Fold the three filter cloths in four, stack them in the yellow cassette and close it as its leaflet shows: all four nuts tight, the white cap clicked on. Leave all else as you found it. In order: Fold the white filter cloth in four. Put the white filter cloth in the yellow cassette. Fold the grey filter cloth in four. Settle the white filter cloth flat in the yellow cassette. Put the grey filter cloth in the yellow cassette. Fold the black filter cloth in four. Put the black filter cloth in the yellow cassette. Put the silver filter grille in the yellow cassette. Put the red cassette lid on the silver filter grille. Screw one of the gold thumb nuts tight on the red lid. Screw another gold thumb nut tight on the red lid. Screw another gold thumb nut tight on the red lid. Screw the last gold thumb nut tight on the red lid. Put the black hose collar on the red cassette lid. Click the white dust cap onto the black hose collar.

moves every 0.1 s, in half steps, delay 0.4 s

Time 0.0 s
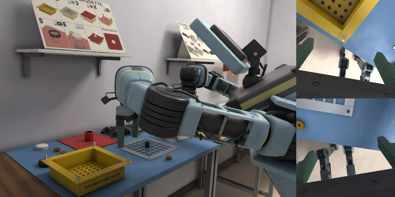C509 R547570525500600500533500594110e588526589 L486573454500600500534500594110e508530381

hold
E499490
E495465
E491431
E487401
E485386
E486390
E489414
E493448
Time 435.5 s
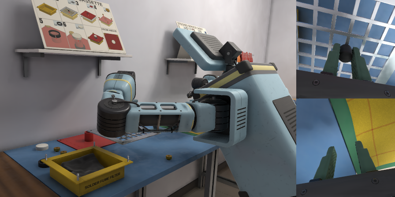C509 R573585587500600500573500568035e639537626 L476577500499600500567500574021e476545424

L473498449
L473498449
L474498451
L476498449
L474496448
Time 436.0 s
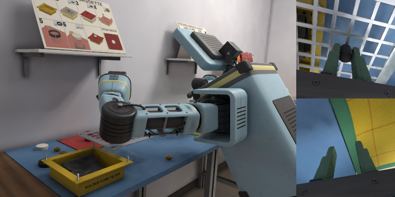C509 R573585587500600500573500568035e639537626 L469577486500600500568500573021e482545412

L473496449
L473498449
L476500449
L474498448
L473496449
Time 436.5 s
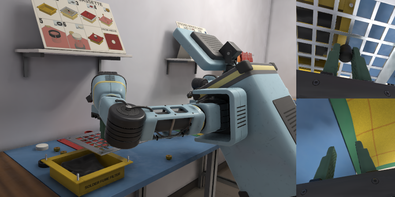C509 R573585587500600500573500568035e639537626 L462577472500600500568500573021e488544402

L474498451
L478498455499502501500
L481500461
L487504474
L492510483
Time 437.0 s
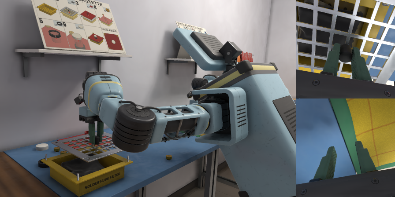C509 R573585587500600500573500568035e639537626 L454577459500600500568500573021e494543394

L496514493
L499512499
L501506501
hold
hold
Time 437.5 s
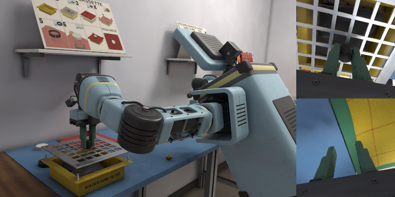C509 R573585587500600500573500568035e639537626 L450578451499600500569501573021e497543391

hold
L500500500501500499500
L500502500
L500502500
L501502501
L501504501501498499500
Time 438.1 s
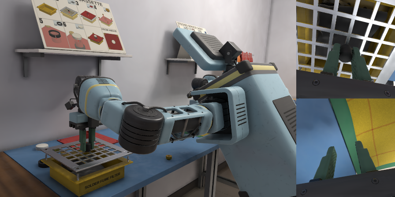C509 R573585587500600500573500568035e639537626 L450580451499600500569501573021e497543391

L501504501
L500502500
L500500500
L500500500
hold
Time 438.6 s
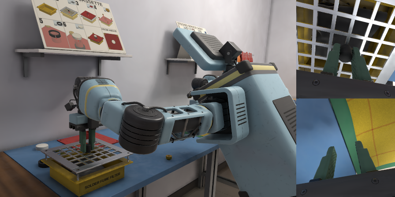C509 R573585587500600500573500568035e639537626 L450581451500600501568499573021e497543391

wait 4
L500500500
L500502500
L501504499499502499500
L501504499
L500504500500500500500e500506500
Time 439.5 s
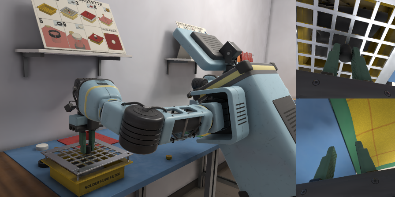C509 R573585587500600500573500568035e639537626 L450582451500600501568499573021e497543391

L500506500e500506500
L501504501e500504500
L501504501
L500506500
L499506499
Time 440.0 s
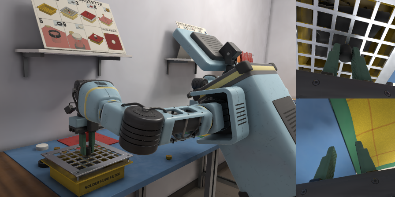C509 R573585587501600500573500568035e639537626 L450584451501600500568499573021e497544391

L500504500
L500504500
L500504500
L500504500
L500504500
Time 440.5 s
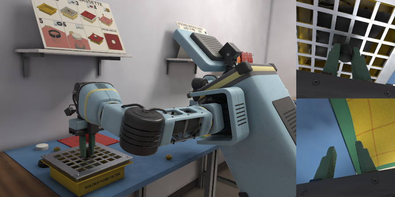C509 R573585587500600500573500568035e639537626 L450585451501600501568499573021e497544391

L501506501
L501506501
L500504500
L501504499
L501504499
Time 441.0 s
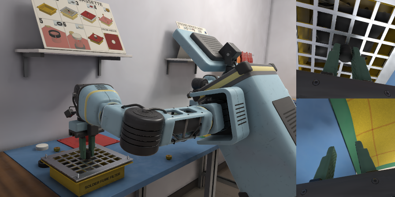C509 R573585587500600500573500568035e639537626 L450587451501600501568499573021e497544390

L500504500
L500498500500500500500
hold
hold
hold
hold
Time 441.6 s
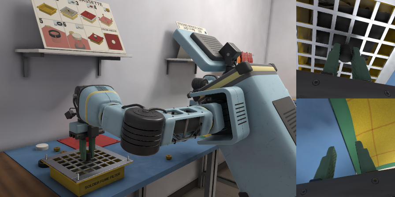C509 R573585587500600500573500568035e639537626 L450588451500600500568500573021e497544390

hold
hold
L500500500
hold
hold
L501502501501500499510
hold
L500502500500500500519
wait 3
